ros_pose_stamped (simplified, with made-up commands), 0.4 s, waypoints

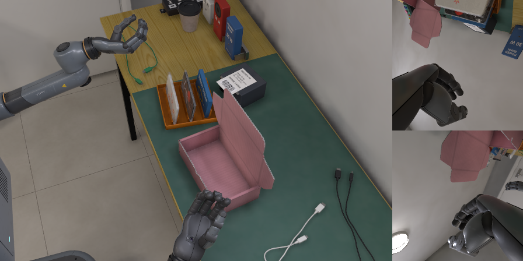R 573 -176 1042, 46 1 89, 35 91 -20, 20, tips 17 29 123, 25 65 124, 6 66 124, -14 66 121. L 531 464 1031, 74 46 49, -60 78 17, 21, tips 17 -28 123, 25 -65 124, 6 -67 124, -14 -67 121. Base. Camera 401 -571 1861, 17 58 -79, 96 -28 0
right_pose: {position: {x: 0.5734, y: -0.1762, z: 1.0417}, orientation: {x: -0.055, y: 0.233, z: -0.199, w: 0.950}}
right_gripper: {position: 0.0197}
right_thumb: {thumb_x: 0.0168, thumb_y: 0.0290, thumb_z: 0.1229}
right_index: {index_x: 0.0251, index_y: 0.0645, index_z: 0.1245}
right_middle: {middle_x: 0.0056, middle_y: 0.0658, middle_z: 0.1241}
right_ring: {ring_x: -0.0143, ring_y: 0.0662, ring_z: 0.1212}
left_pose: {position: {x: 0.5313, y: 0.4638, z: 1.0309}, orientation: {x: -0.092, y: 0.496, z: 0.320, w: 0.802}}
left_gripper: {position: 0.0215}
left_thumb: {thumb_x: 0.0171, thumb_y: -0.0280, thumb_z: 0.1230}
left_index: {index_x: 0.0252, index_y: -0.0650, index_z: 0.1242}
left_middle: {middle_x: 0.0056, middle_y: -0.0668, middle_z: 0.1243}
left_ring: {ring_x: -0.0144, ring_y: -0.0673, ring_z: 0.1211}
base: {forward: 0.0000, left: 0.0000, turn_left: 0.000}

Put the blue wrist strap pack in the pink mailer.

right_pose: {position: {x: 0.6072, y: -0.1859, z: 1.0398}, orientation: {x: 0.085, y: 0.420, z: -0.019, w: 0.903}}
right_gripper: {position: 0.0223}
right_thumb: {thumb_x: 0.0166, thumb_y: 0.0269, thumb_z: 0.1234}
right_index: {index_x: 0.0248, index_y: 0.0657, index_z: 0.1248}
right_middle: {middle_x: 0.0056, middle_y: 0.0666, middle_z: 0.1243}
right_ring: {ring_x: -0.0147, ring_y: 0.0661, ring_z: 0.1212}
left_pose: {position: {x: 0.5861, y: 0.4513, z: 1.0129}, orientation: {x: -0.288, y: 0.654, z: 0.178, w: 0.677}}
left_gripper: {position: 0.0243}
left_thumb: {thumb_x: 0.0171, thumb_y: -0.0253, thumb_z: 0.1235}
left_index: {index_x: 0.0252, index_y: -0.0672, index_z: 0.1242}
left_middle: {middle_x: 0.0056, middle_y: -0.0671, middle_z: 0.1245}
left_ring: {ring_x: -0.0148, ring_y: -0.0673, ring_z: 0.1211}
base: {forward: 0.0002, left: 0.0000, turn_left: 0.000}
